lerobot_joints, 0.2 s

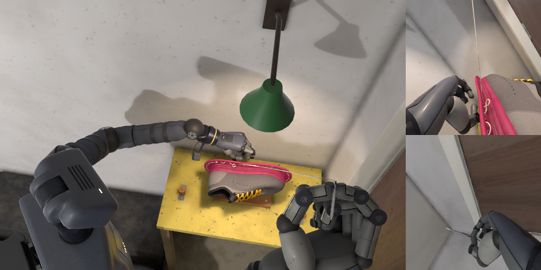R joints 137 39 -28 70 49 -62 132, 320 -357 1142, 33 56 76, 82 -57 7, 0, tips 16 39 106, 19 51 109, 6 43 69, -10 41 61, -21 39 56. L joints 34 35 -34 95 63 -36 -14, 636 111 209, 39 -39 -83, -65 53 -55, 5, tips 17 -32 106, 18 -62 108, 7 -43 74, -10 -41 66, -22 -39 60. Torso joints 768. Base. Camera 119 -448 1487, 28 47 -83, 87 -50 1
{"right_j1.pos": 137.1, "right_j2.pos": 38.7, "right_j3.pos": -28.3, "right_j4.pos": 69.5, "right_j5.pos": 49.0, "right_j6.pos": -62.1, "right_j7.pos": 132.1, "right_grip.pos": 0, "right_thumb_x.pos": 15.7, "right_thumb_y.pos": 39.3, "right_thumb_z.pos": 106.5, "right_index_x.pos": 19.1, "right_index_y.pos": 51.0, "right_index_z.pos": 108.7, "right_middle_x.pos": 6.0, "right_middle_y.pos": 43.4, "right_middle_z.pos": 69.1, "right_ring_x.pos": -9.6, "right_ring_y.pos": 41.3, "right_ring_z.pos": 61.2, "right_little_x.pos": -21.1, "right_little_y.pos": 39.5, "right_little_z.pos": 55.6, "left_j1.pos": 33.9, "left_j2.pos": 34.6, "left_j3.pos": -34.2, "left_j4.pos": 95.5, "left_j5.pos": 63.0, "left_j6.pos": -36.1, "left_j7.pos": -13.7, "left_grip.pos": 5, "left_thumb_x.pos": 17.2, "left_thumb_y.pos": -32.5, "left_thumb_z.pos": 106.2, "left_index_x.pos": 18.0, "left_index_y.pos": -61.6, "left_index_z.pos": 108.2, "left_middle_x.pos": 6.7, "left_middle_y.pos": -43.3, "left_middle_z.pos": 74.2, "left_ring_x.pos": -9.6, "left_ring_y.pos": -40.6, "left_ring_z.pos": 65.9, "left_little_x.pos": -21.5, "left_little_y.pos": -38.6, "left_little_z.pos": 59.6, "t1.pos": 768.0, "forward.pos": 0.0, "left.pos": 0.0, "turn_left.pos": 0.0}

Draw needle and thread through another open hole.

{"right_j1.pos": 136.9, "right_j2.pos": 38.8, "right_j3.pos": -28.3, "right_j4.pos": 69.7, "right_j5.pos": 48.8, "right_j6.pos": -62.0, "right_j7.pos": 132.3, "right_grip.pos": 0, "right_thumb_x.pos": 18.0, "right_thumb_y.pos": 44.0, "right_thumb_z.pos": 104.4, "right_index_x.pos": 19.7, "right_index_y.pos": 46.3, "right_index_z.pos": 105.7, "right_middle_x.pos": 5.9, "right_middle_y.pos": 43.7, "right_middle_z.pos": 69.5, "right_ring_x.pos": -9.7, "right_ring_y.pos": 41.4, "right_ring_z.pos": 61.2, "right_little_x.pos": -20.8, "right_little_y.pos": 39.4, "right_little_z.pos": 55.7, "left_j1.pos": 33.9, "left_j2.pos": 34.7, "left_j3.pos": -34.2, "left_j4.pos": 95.5, "left_j5.pos": 63.0, "left_j6.pos": -36.1, "left_j7.pos": -13.7, "left_grip.pos": 6, "left_thumb_x.pos": 17.2, "left_thumb_y.pos": -32.4, "left_thumb_z.pos": 106.2, "left_index_x.pos": 18.2, "left_index_y.pos": -62.0, "left_index_z.pos": 108.0, "left_middle_x.pos": 6.6, "left_middle_y.pos": -43.5, "left_middle_z.pos": 73.6, "left_ring_x.pos": -9.6, "left_ring_y.pos": -40.6, "left_ring_z.pos": 66.0, "left_little_x.pos": -21.3, "left_little_y.pos": -38.5, "left_little_z.pos": 59.5, "t1.pos": 768.0, "forward.pos": 0.0, "left.pos": 0.0, "turn_left.pos": 0.0}
